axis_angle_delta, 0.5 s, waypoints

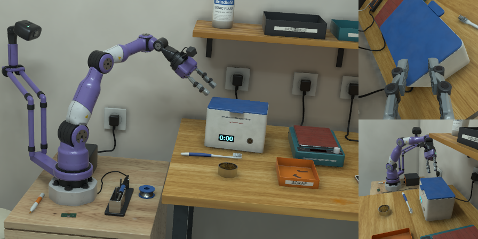R 418 -137 930, 45 -67 -59, -87 -16 -47, 27. Camera -882 -1483 1432, 63 71 -31, 76 -64 6

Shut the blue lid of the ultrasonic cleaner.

position: -4.8 3.9 1.8; rotation: -0.03 0.87 0.49 2.6; gripper: 8.2
